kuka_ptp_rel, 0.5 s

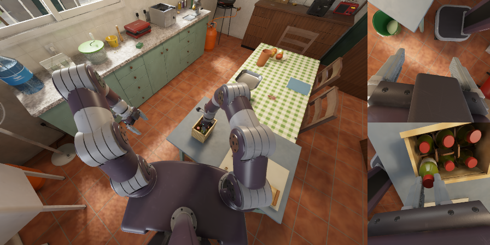R joints -13 44 31 82 0 24 134, 461 -100 180, -1 0 -100, 86 -52 -1, 23. L joints 33 21 32 97 24 48 -150, 361 301 306, -5 -40 -92, -99 14 0, 94. Torso joints 872. Base. Camera 12 9 953, 52 6 -85, 11 -99 0

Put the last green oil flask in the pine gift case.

R: PTP_REL {A1 0.04, A2 8.42, A3 0.87, A4 -5.57, A5 -0.02, A6 -3.73, A7 -0.01}
R: GRIP(0.3)
L: PTP_REL {A1 0.02, A2 -0.04, A3 0.02, A4 0.05, A5 0.01, A6 -0.03, A7 -0.04}
